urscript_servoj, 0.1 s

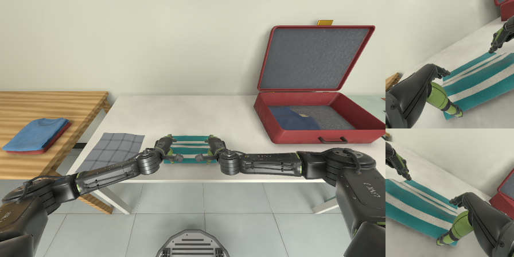R joints 64 38 -100 112 2 -64 105, 497 -74 57, 28 20 -94, 96 -1 29, 96, tips 15 -11 123, 21 100 126, 4 105 125, -13 105 122, -28 102 104. L joints 43 42 -75 113 1 -61 85, 499 97 59, 29 -21 -93, -95 0 -30, 96, tips 15 11 123, 21 -100 126, 4 -105 126, -13 -105 122, -28 -103 103. Torso joints 415. Base. Head 0 46. Camera 103 0 625, 69 0 -72, 0 -100 0
servoj([1.1201, 0.6616, -1.7493, 1.9505, 0.0432, -1.1202, 1.8280]) # right
rq_move(0) # right
set_thumb([0.015, -0.011, 0.123]) # right
set_index([0.021, 0.100, 0.126]) # right
set_middle([0.004, 0.105, 0.125]) # right
set_ring([-0.013, 0.105, 0.122]) # right
set_little([-0.028, 0.102, 0.104]) # right
servoj([0.7558, 0.7260, -1.3012, 1.9712, 0.0141, -1.0586, 1.4842]) # left
rq_move(0) # left
set_thumb([0.015, 0.011, 0.123]) # left
set_index([0.021, -0.100, 0.126]) # left
set_middle([0.004, -0.105, 0.126]) # left
set_ring([-0.013, -0.105, 0.122]) # left
set_little([-0.028, -0.103, 0.103]) # left
set_torso([0.415])
set_base([0.000, 0.000, 0.0000])
set_head([0.0007, 0.8009])

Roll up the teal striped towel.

servoj([1.1233, 0.6438, -1.7480, 1.8907, 0.1159, -1.0716, 1.8023]) # right
set_index([0.021, 0.104, 0.124]) # right
set_ring([-0.012, 0.106, 0.122]) # right
set_little([-0.028, 0.104, 0.103]) # right
servoj([0.7718, 0.7065, -1.3078, 1.9075, 0.0880, -1.0294, 1.4575]) # left
set_thumb([0.015, 0.012, 0.123]) # left
set_index([0.021, -0.105, 0.125]) # left
set_ring([-0.013, -0.107, 0.122]) # left
set_little([-0.028, -0.104, 0.103]) # left
set_base([0.000, 0.000, 0.0001])
set_head([0.0007, 0.7991])
